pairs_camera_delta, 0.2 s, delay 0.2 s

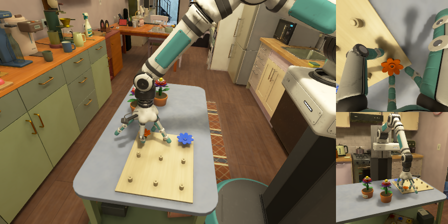R -96 92 770, -6 82 57, 13 -56 82, 69, tips 0 -42 145, 113 -36 129, 25 34 144, -25 34 145, -105 -34 136. Base. Camera 546, 6 -82 -57

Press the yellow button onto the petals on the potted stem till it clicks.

position x=+5 y=-12 z=-9 rotation rx=-0.2 ry=-0.7 rz=+0.1 grip=-1 thumb thumb_x=+0 thumb_y=+0 thumb_z=+0 index index_x=+0 index_y=+0 index_z=+0 middle middle_x=+0 middle_y=+0 middle_z=+0 ring ring_x=+0 ring_y=-1 ring_z=+0 little little_x=-5 little_y=-1 little_z=-5
